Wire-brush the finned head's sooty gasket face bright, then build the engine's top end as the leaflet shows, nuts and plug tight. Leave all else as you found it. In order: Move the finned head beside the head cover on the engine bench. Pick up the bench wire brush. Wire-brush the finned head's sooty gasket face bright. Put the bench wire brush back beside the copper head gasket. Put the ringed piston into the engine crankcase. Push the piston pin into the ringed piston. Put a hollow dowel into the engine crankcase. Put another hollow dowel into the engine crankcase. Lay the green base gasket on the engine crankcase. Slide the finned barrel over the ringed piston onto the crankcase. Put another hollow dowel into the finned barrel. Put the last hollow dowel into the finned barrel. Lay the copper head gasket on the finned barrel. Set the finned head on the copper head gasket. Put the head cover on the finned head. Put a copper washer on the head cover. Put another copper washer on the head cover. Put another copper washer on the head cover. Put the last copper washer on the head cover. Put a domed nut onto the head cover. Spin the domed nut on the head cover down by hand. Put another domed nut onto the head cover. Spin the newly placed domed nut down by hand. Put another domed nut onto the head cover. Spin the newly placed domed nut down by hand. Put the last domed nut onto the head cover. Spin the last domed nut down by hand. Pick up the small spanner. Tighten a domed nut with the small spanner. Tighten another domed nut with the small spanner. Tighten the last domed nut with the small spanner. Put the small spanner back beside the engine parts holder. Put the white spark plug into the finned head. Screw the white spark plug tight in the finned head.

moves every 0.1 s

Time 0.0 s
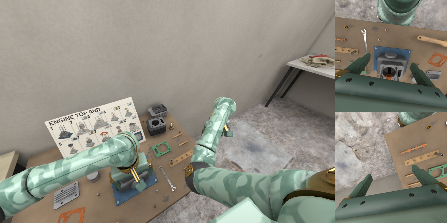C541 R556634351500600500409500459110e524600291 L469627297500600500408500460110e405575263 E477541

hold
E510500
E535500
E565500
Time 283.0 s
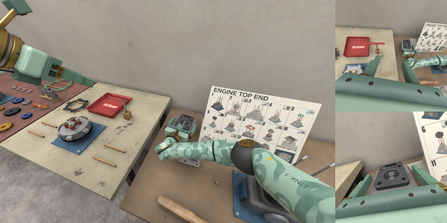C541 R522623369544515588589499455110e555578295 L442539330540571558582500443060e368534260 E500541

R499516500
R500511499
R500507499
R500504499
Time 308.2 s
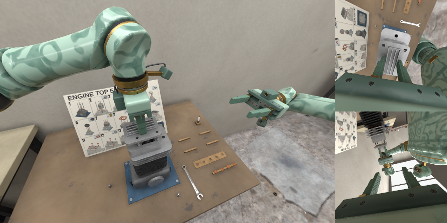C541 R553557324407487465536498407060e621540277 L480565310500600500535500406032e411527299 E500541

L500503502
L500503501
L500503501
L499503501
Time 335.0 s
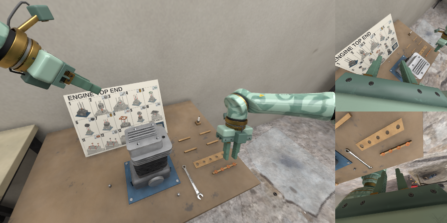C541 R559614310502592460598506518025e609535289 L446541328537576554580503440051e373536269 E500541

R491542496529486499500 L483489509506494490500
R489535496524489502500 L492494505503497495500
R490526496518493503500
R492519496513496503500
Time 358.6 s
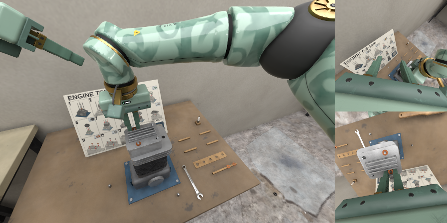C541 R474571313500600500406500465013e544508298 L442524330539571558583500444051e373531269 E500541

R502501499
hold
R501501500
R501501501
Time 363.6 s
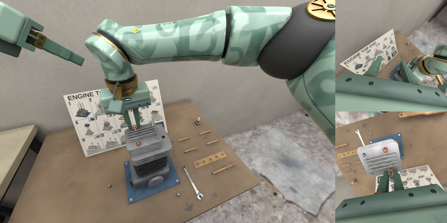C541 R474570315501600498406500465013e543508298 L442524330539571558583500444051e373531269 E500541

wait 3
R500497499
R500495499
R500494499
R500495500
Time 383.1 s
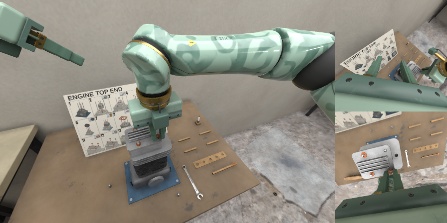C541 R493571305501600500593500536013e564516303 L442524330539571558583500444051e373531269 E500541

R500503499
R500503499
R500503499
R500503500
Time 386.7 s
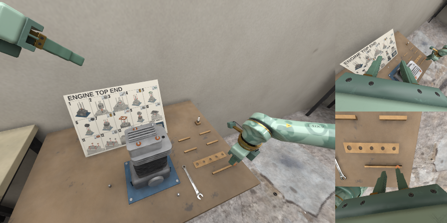C541 R569626315498600499582502557026e623544274 L442524330539571558583500444051e373531269 E500541

R516513502
R511509501500499499500
R507505501
R504503500
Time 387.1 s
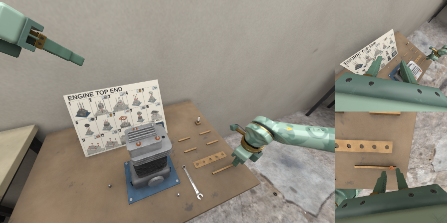C541 R574631316500600499581501558026e624545272 L442524330539571558583500444051e373531269 E500541

R503501500
hold
R500500500
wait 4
R500500499
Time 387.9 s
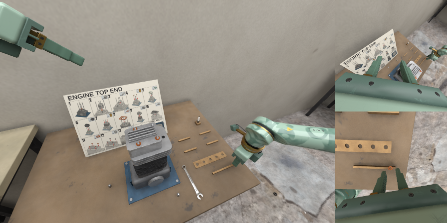C541 R575631316500600500581500558026e624546272 L442524330539571558583500444051e373531269 E500541

R500502499501499499500
R500503499
R500504499
R500504500
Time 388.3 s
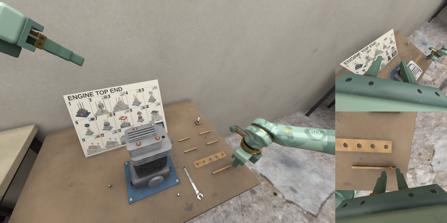C541 R575633316501600500581499559026e624546272 L442524330539571558583500444051e373531269 E500541

R499504500
R499503500
R500503499
R500504499
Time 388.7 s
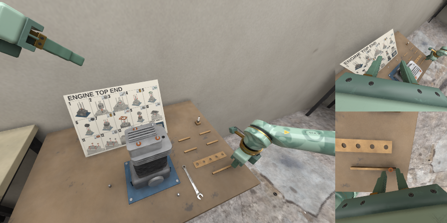C541 R575634316501600500581499559026e623547273 L442524330539571558583500444051e373531269 E500541

R500505499
R500504500
R500503500
R500502500
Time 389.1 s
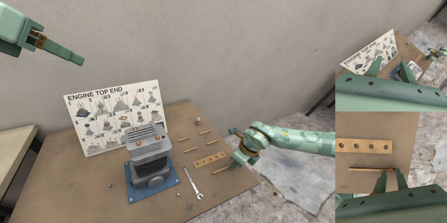C541 R575636316501600500581499559026e623548273 L442524330539571558583500444051e373531269 E500541

R500502500
R500502500
R500503500
R500500500
hold
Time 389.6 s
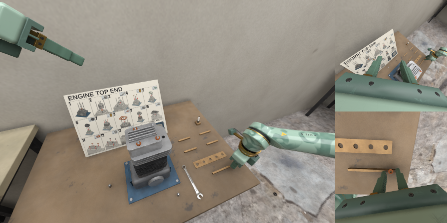C541 R575637316501600500581499559026e623548273 L442524330539571558583500444051e373531269 E500541

hold
hold
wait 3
R500500499500500500474
hold
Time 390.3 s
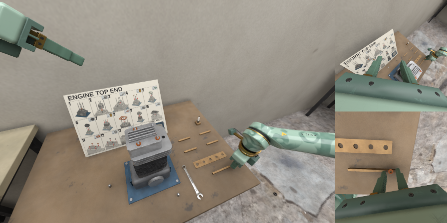C541 R575637316501600500581499559024e623548273 L442524330539571558583500444051e373531269 E500541

hold
hold
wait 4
R500492500
R499484500500499500500
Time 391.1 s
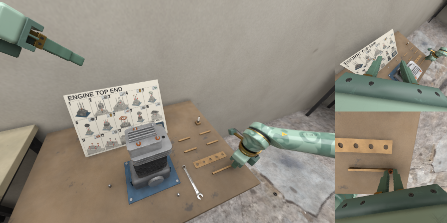C541 R575636316501600500581499559012e623548273 L442524330539571558583500444051e373531268 E500541

R494473500500492500500
R486466500500484500500
R476461502499474499500
R469460503498465499500
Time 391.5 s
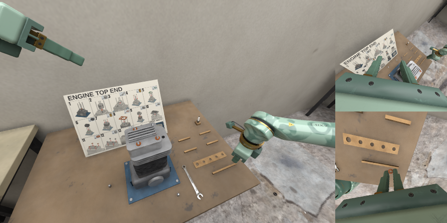C541 R571625316500600501570499571012e623542275 L442524330539571558583500444051e373531269 E500541

R465459503498460499500
R464458503499460500500
R463457502499461500500
R462454502499460500500
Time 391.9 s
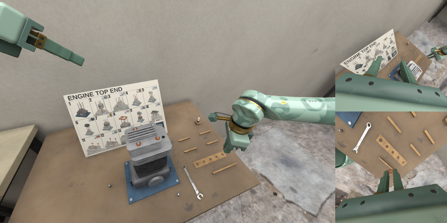C541 R554605318501600499514501599012e615532283 L442524330539571558583500444051e373531269 E500541

R461452502500460500500
R460450501500460500500
R459451501500460500500
R458453501500460500500
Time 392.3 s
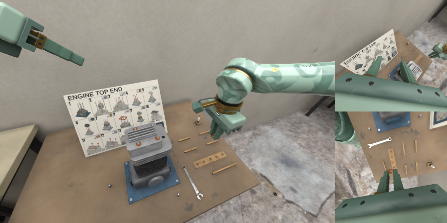C541 R538585319501600499457501590012e603519290 L442524330539571558583500444051e373531269 E500541

R457458501500461500500
R456463501500461499500
R454470500500461499500
R453476500500460500500
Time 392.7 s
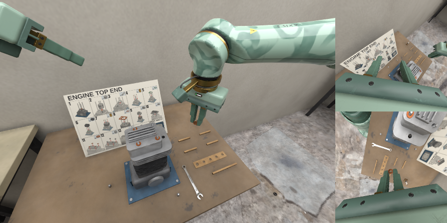C541 R519569319501600499415501552012e586508295 L442524330539571558583500444051e373531269 E500541

R452483501501460500500
R452490501501461500500
R456496500500465500500
R463501501500470500500
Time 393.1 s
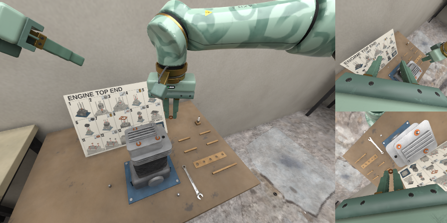C541 R499564320501600500400501500012e568504298 L442524330539571558583500444051e373531269 E500541

R471503501500476500500
R477504500500481501500
R484503500501487501500
R489503500501491500500
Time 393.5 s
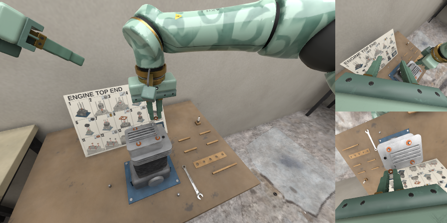C541 R489566320500600500404500471012e558505299 L442524330539571558583500444051e373531269 E500541

R493502500500494500500
R495501499500496500500
hold
R499499500
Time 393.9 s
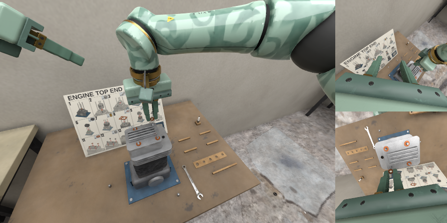C541 R487566320500600500406500465012e556506299 L442524330539571558583500444051e373531268 E500541

hold
hold
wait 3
R500501499
R500503499
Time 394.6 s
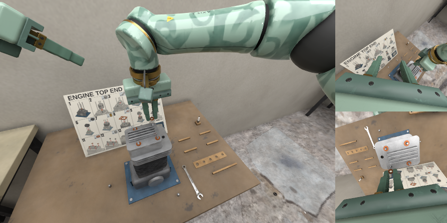C541 R486566320500600500406500465012e556506299 L442524330539571558583500444051e373531269 E500541

R500504499
R501504499
R501504499
R500504499
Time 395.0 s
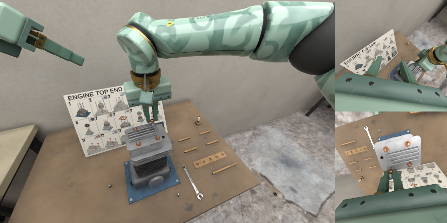C541 R487568320500600500406500465012e556507300 L442524330539571558583500444051e373531269 E500541

R500504499
R500503499
R500503500
R500503500
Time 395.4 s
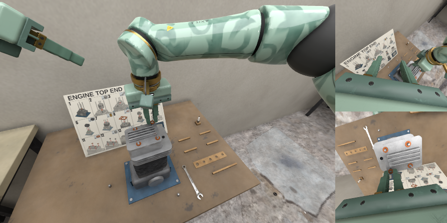C541 R487570320500600500406500465012e556508300 L442524330539571558583500444051e373531269 E500541

R500503500
R500503499
R500504499
R501503500
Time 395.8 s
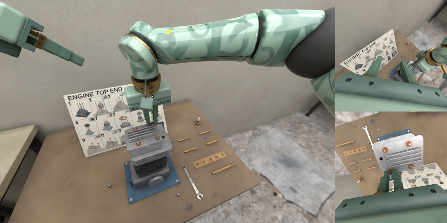C541 R486572320500600500406500465012e556509300 L442524330539571558583500444051e373531269 E500541

R501503500
R500503500
R500503499
R500499499
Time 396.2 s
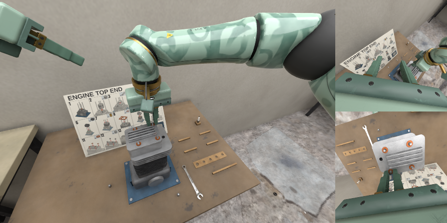C541 R487573320500600500406500465012e556509301 L442524330539571558583500444051e373531269 E500541

hold
hold
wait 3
R500499500500500500510 L503512501496499502500
L506527502492498503488
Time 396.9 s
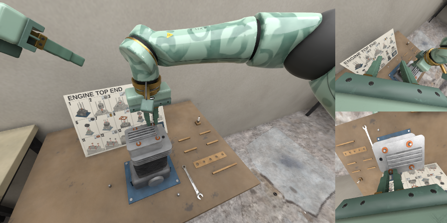C541 R487572320500600500406500465022e556509301 L443526330538573557583500444051e373531269 E500541

L508545504489497504500
R500497499 L508557504487497505490
R500490499 L508564504486497505500
R502483500500501501500 L507565505486496505500
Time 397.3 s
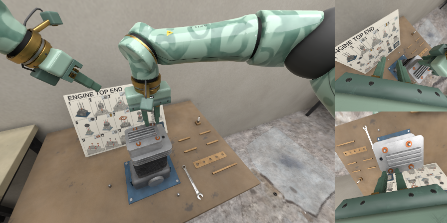C541 R486571320500600500406500465022e556508300 L446549332531584544585495448030e376537273 E500541

R511476503501510504500 L507564506487496505500
R520473507502521507500 L507563505487495505500
R529477510502529510500 L508564504486495506500
R533483511502534512500 L507564504487496506500
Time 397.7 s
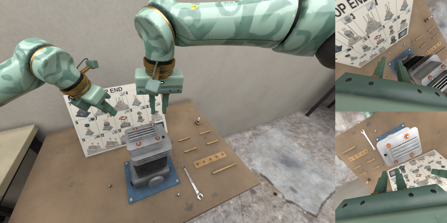C541 R492562322494600503401494484022e567505298 L448573334524592530589492455030e380545278 E500541

R535487510501536513500 L507564504488497507500
R534487509500536513500 L507564503489497507500
R534488507499536513500 L508563501490498507500
R534489506499537514500 L508561499491499508500
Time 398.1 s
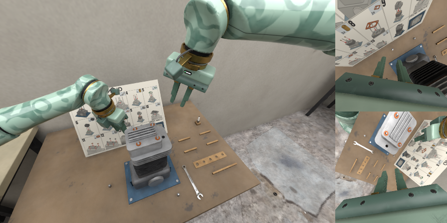C541 R506556326480597511409477535022e588508294 L451600336513598514591493460030e388555284 E500541

R533489505498536514500 L507554499493500507500
R533489503497536514500 L506546499495500506500
R532489501497536514500 L505537498496500505500
R531489500497536515500 L504528498497501504500
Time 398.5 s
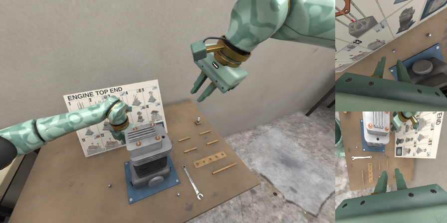C541 R520552329470593522446464576022e605512287 L454622336504600503592498461030e397562288 E500541

R531488499497536516500 L503519499498501502500
R532488499496535516500 L502514499499500502500
R531488500496534517500 L502508499499500501500
R530489501496534518500 L501505499
